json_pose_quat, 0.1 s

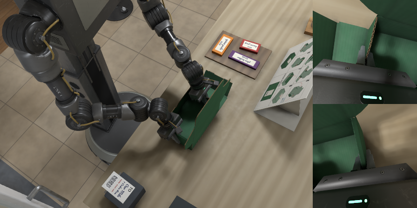R 494 -165 30, 43 -7 -90, -16 -99 0, 10. L 538 61 19, 41 -7 -91, -17 -99 0, 2. Base. Camera 713 -602 1265, -27 39 -88, 89 44 -8
{"right": {"position": [0.494, -0.165, 0.030], "rotation": [0.018, 0.971, -0.081, 0.223], "gripper": 0.010}, "left": {"position": [0.538, 0.061, 0.019], "rotation": [0.018, 0.973, -0.081, 0.214], "gripper": 0.002}, "base": [0.000, 0.000, 0.000]}

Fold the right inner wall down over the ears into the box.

{"right": {"position": [0.496, -0.162, 0.012], "rotation": [0.022, 0.971, -0.082, 0.224], "gripper": 0.008}, "left": {"position": [0.538, 0.063, 0.011], "rotation": [0.018, 0.973, -0.081, 0.215], "gripper": 0.000}}
